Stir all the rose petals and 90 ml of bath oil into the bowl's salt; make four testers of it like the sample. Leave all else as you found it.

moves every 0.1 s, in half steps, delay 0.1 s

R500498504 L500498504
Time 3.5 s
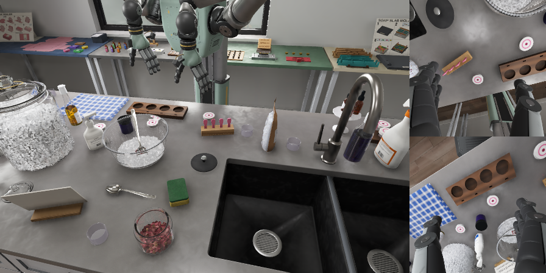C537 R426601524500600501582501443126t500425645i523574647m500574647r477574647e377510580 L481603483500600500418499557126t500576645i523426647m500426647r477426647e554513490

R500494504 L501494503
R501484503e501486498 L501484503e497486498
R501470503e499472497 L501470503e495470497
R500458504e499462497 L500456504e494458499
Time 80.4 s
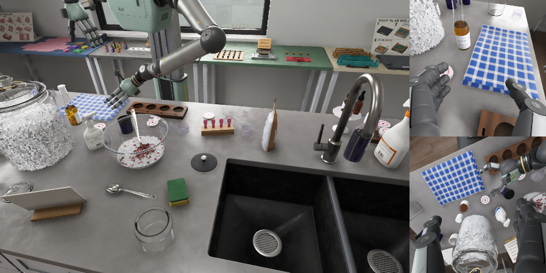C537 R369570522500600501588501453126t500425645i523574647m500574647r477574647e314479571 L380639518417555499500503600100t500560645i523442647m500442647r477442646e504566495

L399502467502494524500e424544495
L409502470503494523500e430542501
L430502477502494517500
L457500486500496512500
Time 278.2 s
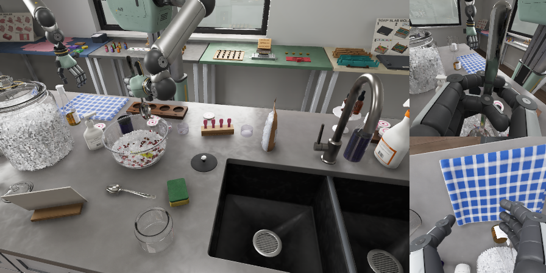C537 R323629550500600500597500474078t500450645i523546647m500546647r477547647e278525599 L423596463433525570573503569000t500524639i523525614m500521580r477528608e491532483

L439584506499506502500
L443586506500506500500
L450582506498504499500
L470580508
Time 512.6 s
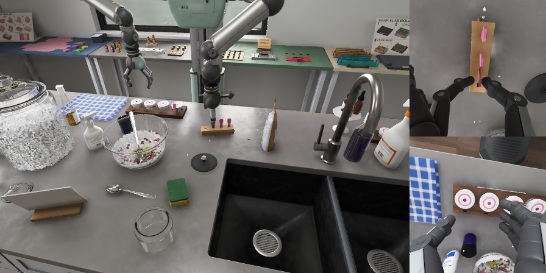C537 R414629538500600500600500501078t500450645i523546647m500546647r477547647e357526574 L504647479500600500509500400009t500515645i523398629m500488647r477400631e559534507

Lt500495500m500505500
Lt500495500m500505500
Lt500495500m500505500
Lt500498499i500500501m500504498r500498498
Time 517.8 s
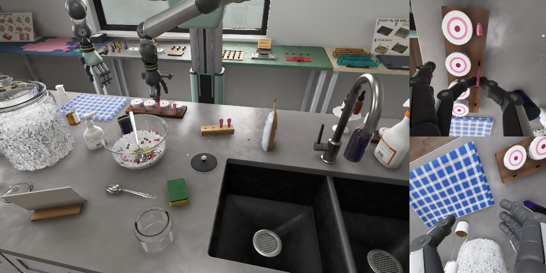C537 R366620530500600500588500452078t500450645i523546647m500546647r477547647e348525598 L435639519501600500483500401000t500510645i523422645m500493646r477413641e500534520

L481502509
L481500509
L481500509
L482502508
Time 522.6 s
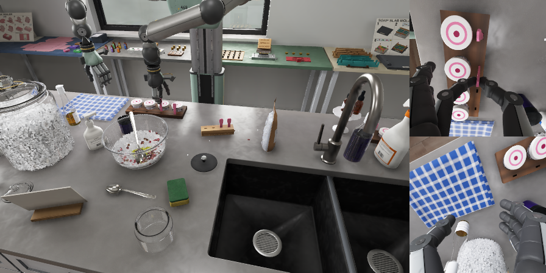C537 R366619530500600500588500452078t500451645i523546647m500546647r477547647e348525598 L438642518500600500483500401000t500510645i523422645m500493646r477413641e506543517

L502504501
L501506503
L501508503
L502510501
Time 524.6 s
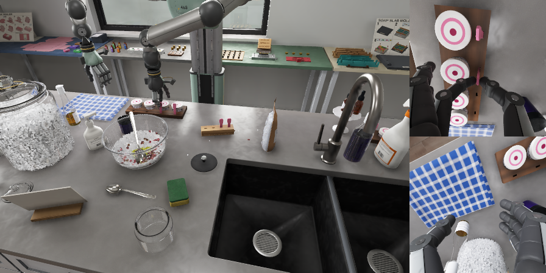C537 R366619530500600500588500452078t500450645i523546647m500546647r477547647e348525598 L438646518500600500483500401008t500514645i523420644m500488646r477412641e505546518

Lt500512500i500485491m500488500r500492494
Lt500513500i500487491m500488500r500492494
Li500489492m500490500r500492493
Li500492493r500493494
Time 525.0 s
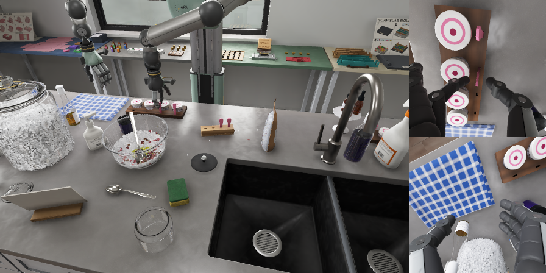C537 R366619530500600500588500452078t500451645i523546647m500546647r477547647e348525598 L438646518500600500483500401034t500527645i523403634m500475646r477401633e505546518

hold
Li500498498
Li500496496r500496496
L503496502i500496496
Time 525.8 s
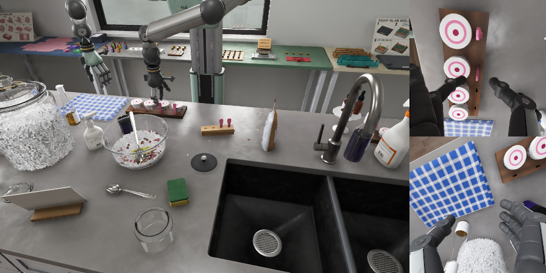C537 R366620530500600500588500452078t500450645i523546647m500546647r477547647e348525598 L439638518500600500484499401040t500529645i523401633m500472646r477399631e507539516

L555422474500494500500e542404480
L570426467500492500500i500496496r500499499e559420479
L581442461501492498500e570446479
L586456455501492498500e579464479
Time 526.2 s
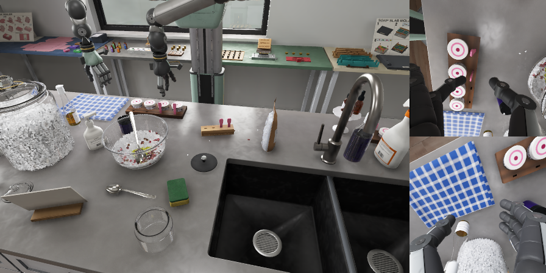C537 R366619530500600500588500452078t500450645i523546647m500546647r477547647e348525598 L453623511500600499489499401040t500529645i523402633m500472646r477397629e520521511

L592476454500492500500i500496496e583482481
L595490452500492500500e586492483
L600498452501492498500e588492489
L600498452501492498500i500496496
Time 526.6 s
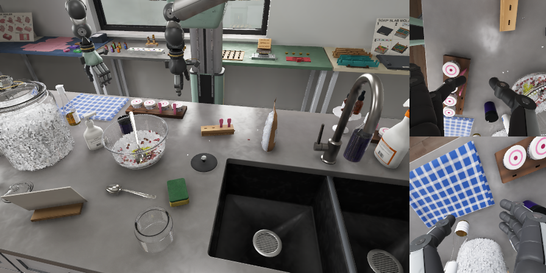C537 R366619530500600500588500452078t500450645i523546647m500546647r477547647e348525598 L473620500500600500495500400040t500529645i523402633m500472646r477397629e540518508

L600498452500492500500
L601500450500490500500
L597510453500490500500
L593520455500492500500i500496496
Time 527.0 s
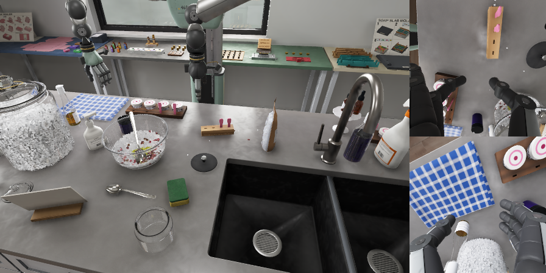C537 R366619530500600500588500452078t500450645i523546647m500546647r477547647e348525598 L495620489499600500502500400040t500529645i523402633m500472646r477397629e559518508

L587534458500492500500
L578540462500492500500
L557532473500494500500
L538522483500496500500i500496496
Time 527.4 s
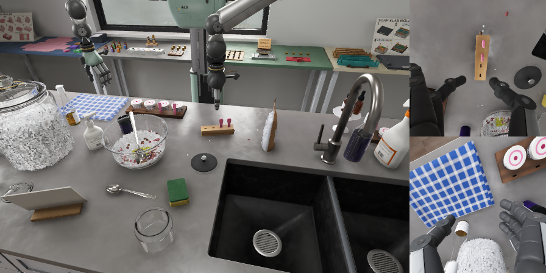C537 R366619530500600500588500452078t500450645i523546647m500546647r477547647e348525598 L510627481499600500507500400040t500529645i523402633m500472646r477397629e569522509

L517510494
L504500500498498499500
hold
Li500496496
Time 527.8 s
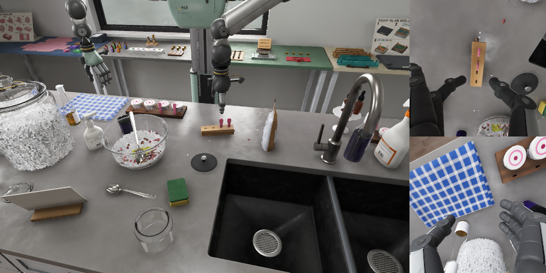C537 R366619530500600500588500452078t500450645i523546647m500546647r477547647e348525598 L513629480499600500509500400040t500529645i523403634m500472646r477397629e571523510

L503502502t500498500i500495495m500501500
L503516502t500495500m500505500
L502534504
L504552505501500498500t500495500m500505500
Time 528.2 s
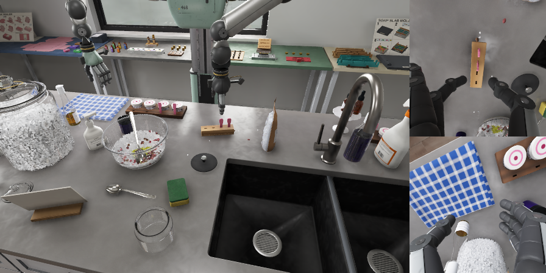C537 R366619530500600500588500452078t500451645i523546647m500546647r477547647e348525598 L513632480500600500509500400035t500527645i523402633m500474646r477397629e571524510

L504562505t500495500m500505500
L502552504t500495500m500505500
L502540504t500495500m500505500
L502526504t500495500m500505500
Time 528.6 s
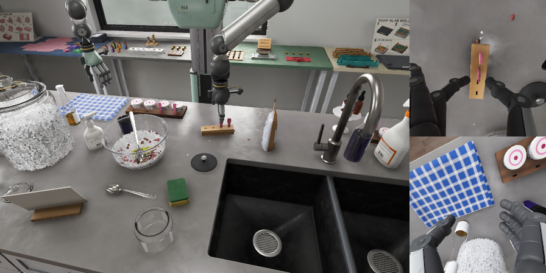C537 R366619530500600500588500452078t500451645i523546647m500546647r477547647e348525598 L514645480501600500509500400023t500521645i523402633m500481646r477397629e568533508

L502516504t500495500m500505500
L502506501t500495500m500505500
Lt500495500m500505500
Lt500495500m500505500
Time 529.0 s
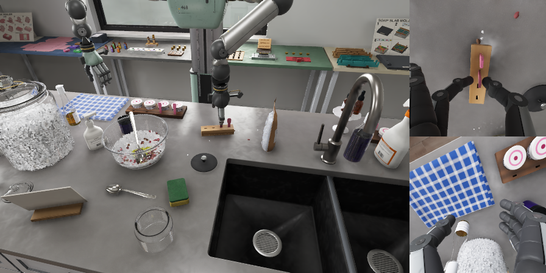C537 R366619530500600500588500452078t500450645i523546647m500546647r477547647e348525598 L514647480501600500509500400012t500516645i523402633m500486647r477397629e567534508

Lt500495500m500505500
Lt500495500m500505500
Lt500495500m500505500
Lt500495500m500505500
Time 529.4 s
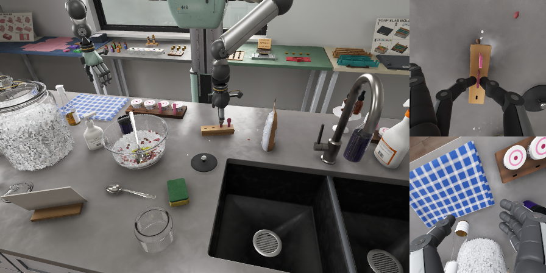C537 R366619530500600500588500452078t500450645i523546647m500546647r477547647e348525598 L514647480501600500509500400002t500511645i523402633m500491647r477397629e568534508

Lt500498499m500503499
Lt500495497i500497497m500508496r500503503
Lt500492496i500501500m500512494r500506505
Lt500492496i500504503m500512494r500506505
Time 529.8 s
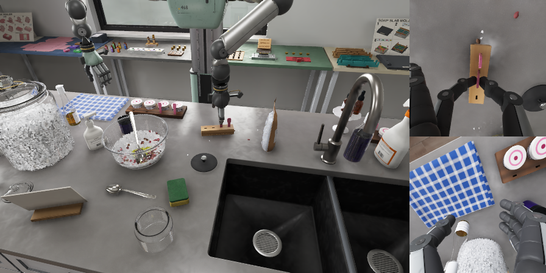C537 R366619530500600500588500452078t500450645i523546647m500546647r477547647e348525598 L514647480501600500509500400000t500510645i523404635m500493647r477399631e568534508

Lt500491496i500505503m500513494r500506505
Li500503502r500506505
L502494501i500501501r500506505
L502488501i500499499r500507505
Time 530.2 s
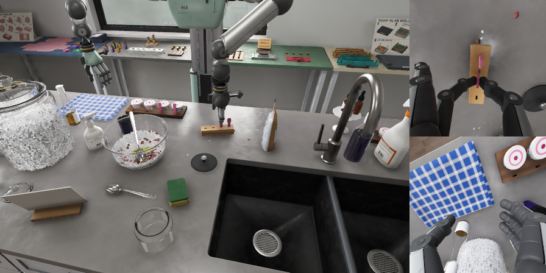C537 R366619530500600500588500452078t500450645i523546647m500546647r477547647e348525598 L514647480501600500509500400000t500510645i523412641m500493646r477406637e568534508

L503478502
L503468502
L503452502i500498499r500502501
L502440504
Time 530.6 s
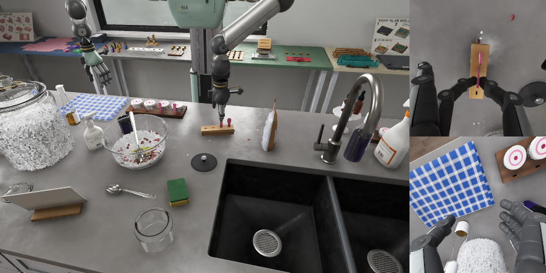C537 R366619530500600500588500452078t500450645i523546647m500546647r477547647e348525598 L514640480500600500509500400000t500510645i523415642m500493646r477412640e570530509

L502424501r500503501e509454505
L503414499r500503502e508448507
L502408501r500504502e507448508
L503410502r500505502
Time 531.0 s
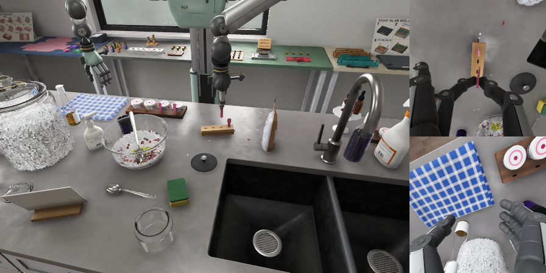C537 R366619530500600500588500452078t500450645i523546647m500546647r477547647e348525598 L513622480500600500509500400000t500510645i523412641m500493646r477415642e572520511

L503428502r500502501
L503452502r500503501
L502478501r500504502
hold
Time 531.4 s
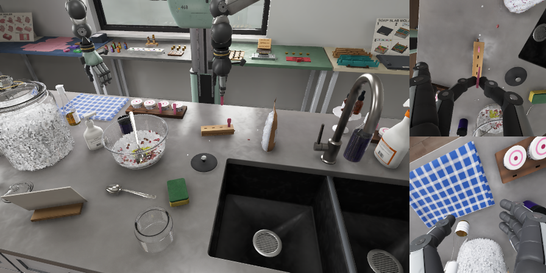C537 R366619530500600500588500452078t500451645i523546647m500546647r477547647e348525598 L514611480500600500509500400000t500510645i523412641m500493646r477420644e574514512

hold
hold
hold
B500494500
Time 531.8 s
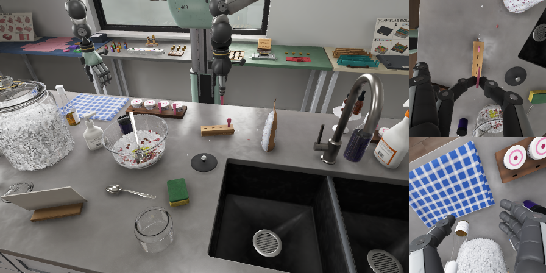C537 R366619530500600500588500452078t500451645i523546647m500546647r477547647e348525598 L513611480500600500509500400000t500510645i523412641m500493646r477422645e574514512

B500484500
B500472500
B500461500
B499452500
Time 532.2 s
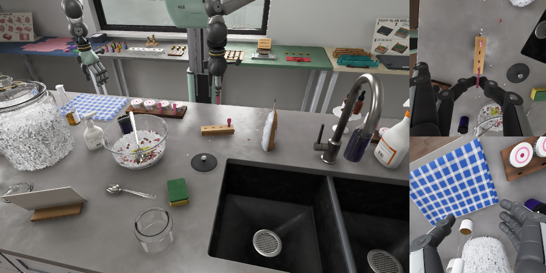C537 R357619532500600500588500452078t500451645i523546647m500546647r477547647e337525601 L504611482500600500509501400000t500510645i523412641m500493646r477422645e563514515

B499446500
B500444501
B500443501
B499444500
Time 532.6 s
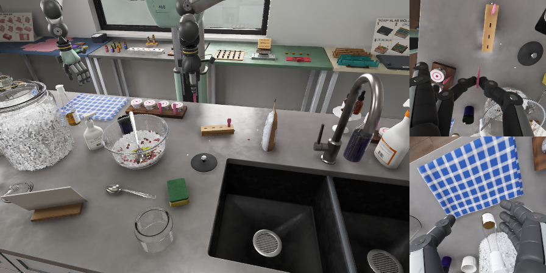C537 R334620537501600500588499452078t500451645i523546647m500546647r477547647e319525604 L481611487500600500509500400000t500510645i523412641m500493646r477422645e545514519

B499449500
B500455500
B500463500
B500473500
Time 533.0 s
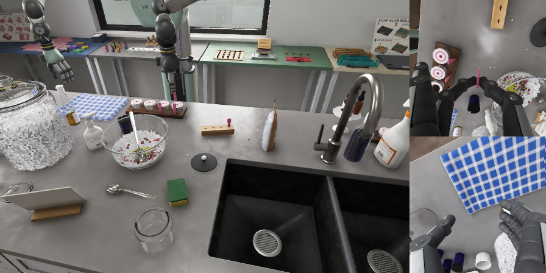C537 R311620542501600500588499452078t500450645i523546647m500546647r477547647e293525610 L458611492501600500509500400000t500510645i523412641m500493646r477422645e520514525

B500485500
hold
hold
hold
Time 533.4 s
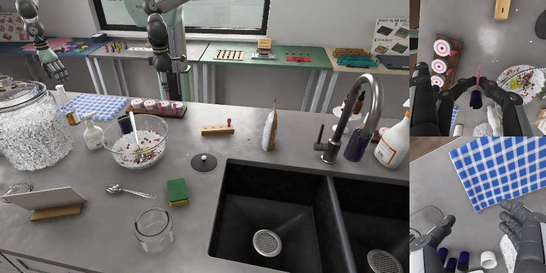C537 R308619543500600500588500452078t500450645i523546647m500546647r477547647e289524611 L456611493500600500509500400000t500510645i523412641m500493646r477422645e516514526

hold
R493502505500502500500
hold
hold
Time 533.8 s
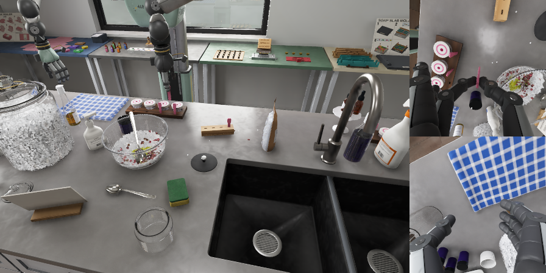C537 R308619543500600500587500451078t500450645i523546647m500546647r477547647e289525611 L455611493500600500509500400000t500510645i523412641m500493646r477422645e516514525

L503498502
hold
hold
L490504508500502500500e481492496
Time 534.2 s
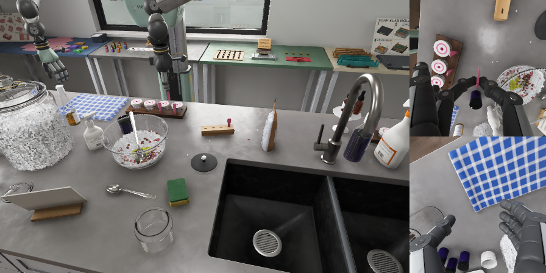C537 R308619543500600500587500451078t500450645i523546647m500546647r477547647e289525611 L456611493500600500509500400000t500510645i523412641m500493646r477422645e516514525

L473508519500504500500e469488493
L450516531500506500500e458496489
L431524543500510500500e445508484
L420530550499512502500e434518482
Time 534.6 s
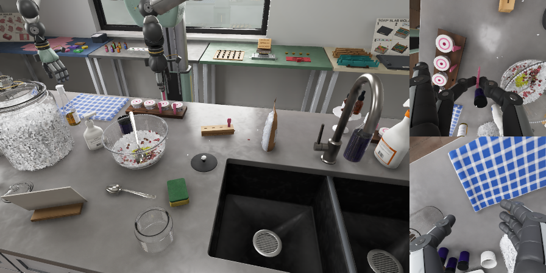C537 R308619543500600500587500451078t500450645i523546647m500546647r477547647e289525611 L445615499501600501504501400000t500510645i523412641m500493646r477422645e507513523

L417530551499510502500e426520484
L417532551499510502500
L416530553499512502500
L416530553500512500500
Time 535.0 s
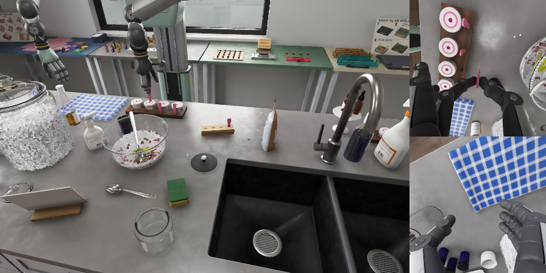C537 R308620543500600500587500451078t500450645i523546647m500546647r477547647e289525611 L426622510500600500495500400000t500510645i523412641m500493646r477422645e490518520

L416532553500512500500
L416532553499512502500
L420532550499512502500
L434536542501508503500e422526515
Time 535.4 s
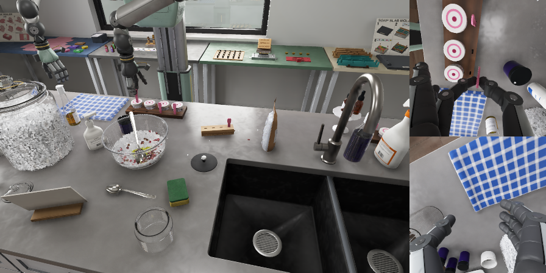C537 R307620543500600500587500451078t500451645i523546647m500546647r477547647e289525611 L407630521501600500486500401000t500510645i523412641m500493646r477422645e472524521

L451540532501506503500e445528512
R503498502 L477538516
L497532505
L503518502
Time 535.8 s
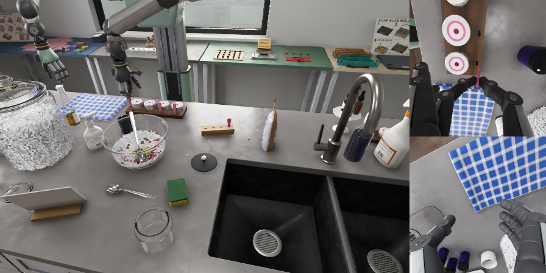C537 R307620543500600500587500451078t500450645i523546647m500546647r477547647e289525611 L400638524500600500484500401000t500510645i523412641m500493646r477422645e464530523

hold
hold
hold
hold
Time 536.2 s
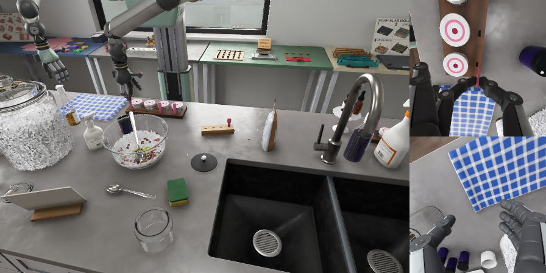C537 R308620543500600500587500451078t500451645i523546647m500546647r477547647e289525611 L400639525500600500484500401000t500510645i523412641m500493646r477422645e464530523

hold
L508500502
L511502504
L516506509
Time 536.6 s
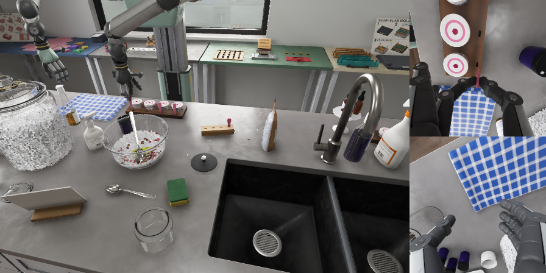C537 R307620543500600500587500451078t500450645i523546647m500546647r477547647e289525611 L400639525500600500484500401000t500510645i523412641m500493646r477422645e464530523

L516508512
L511510509
L504508505
L502504501
